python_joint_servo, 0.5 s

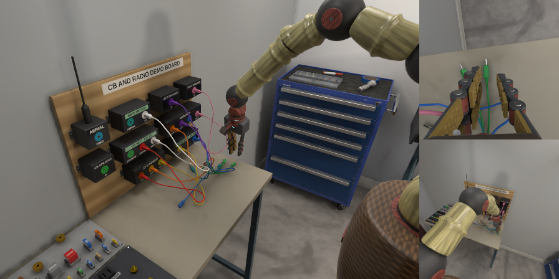R joints 3 33 31 76 -20 36 101, 699 -94 97, 9 -20 -98, -100 -2 -9, 23. Torso joints 328. Camera 159 736 743, 55 -66 -52, -77 -64 1
arm.servo_j([0.061, 0.574, 0.534, 1.331, -0.341, 0.622, 1.770])
arm.gripper.move(0.023)
torso.move(0.328)

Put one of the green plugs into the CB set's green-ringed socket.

arm.servo_j([0.050, 0.721, 0.482, 1.201, -0.297, 0.753, 1.728])
